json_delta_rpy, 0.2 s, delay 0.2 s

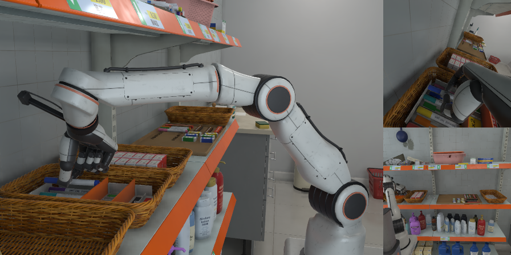R 704 224 45, 31 1 -95, 5 -100 1, 0, tips 24 52 155, 26 81 157, 9 64 89, -15 61 80, -31 59 73. Base. Camera 227 1009 357, 22 -96 -19, -97 -23 1

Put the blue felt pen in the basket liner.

{}
